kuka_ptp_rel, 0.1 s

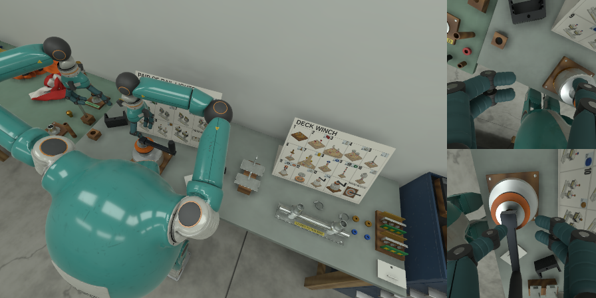R joints 116 17 -65 95 -78 96 -75, 310 130 226, 1 1 -100, 100 -1 1, 37, tips 0 -28 146, 12 26 147, -12 26 147. L joints 89 112 -55 124 -63 97 -26, 312 377 263, 1 0 -100, 42 -91 1, 77, tips 0 79 144, 12 -15 131, -12 -15 130. Torso joints 467. Base. Camera -119 -320 954, 54 14 -83, 37 -93 9

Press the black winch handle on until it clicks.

R: PTP_REL {A1 0.93, A2 2.54, A3 1.04, A4 1.39, A5 1.93, A6 1.03, A7 4.05}
R: GRIP(70.1)
L: PTP_REL {A1 0.03, A2 -0.10, A3 0.03, A4 0.00, A5 -0.01, A6 0.05, A7 0.10}
